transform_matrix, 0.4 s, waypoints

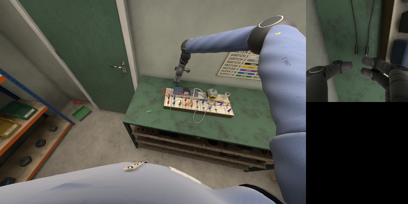R 960 -57 72, 0 13 -99, -100 10 1, 20, tips 0 -22 159, 15 21 160, -15 21 160. Base. Camera 134 11 754, 60 12 -79, 19 -98 0
matrix: -0.098 -0.995 0.002 0.960 -0.987 0.098 0.126 -0.057 -0.125 0.011 -0.992 0.072; gripper: 0.020; thumb: 0.000 -0.022 0.159; index: 0.015 0.021 0.160; middle: -0.015 0.021 0.160
base: 0.000 0.000 0.000

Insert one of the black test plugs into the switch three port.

matrix: -0.073 -0.997 -0.003 0.961 -0.989 0.072 0.127 -0.118 -0.127 0.012 -0.992 0.015
